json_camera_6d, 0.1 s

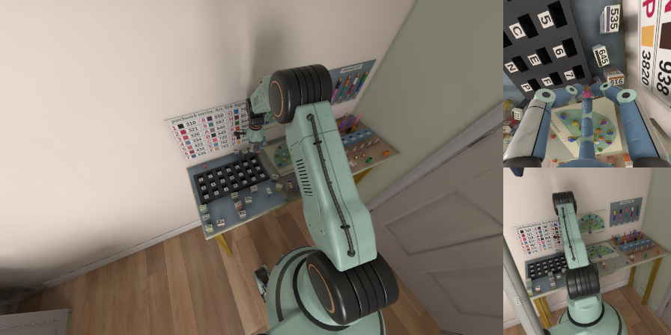R 17 -98 875, 0 58 82, 38 -75 54, 15, tips 0 -15 146, 13 7 146, -14 8 146. Base. Camera 1532, 0 -59 -81
{"arm": {"position": [0.017, -0.098, 0.875], "rotation": [-0.924, -0.314, 0.218, 0.382, -0.753, 0.536], "gripper": 0.015, "thumb": [0.000, -0.015, 0.146], "index": [0.013, 0.007, 0.146], "middle": [-0.014, 0.008, 0.146]}, "base": [0.000, 0.000, 0.000]}

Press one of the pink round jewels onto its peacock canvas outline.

{"arm": {"position": [0.079, -0.113, 0.887], "rotation": [-0.917, -0.326, 0.231, 0.399, -0.739, 0.542], "gripper": 0.000, "thumb": [0.000, -0.014, 0.145], "index": [0.011, 0.006, 0.145], "middle": [-0.011, 0.007, 0.145]}, "base": [0.000, 0.000, 0.000]}
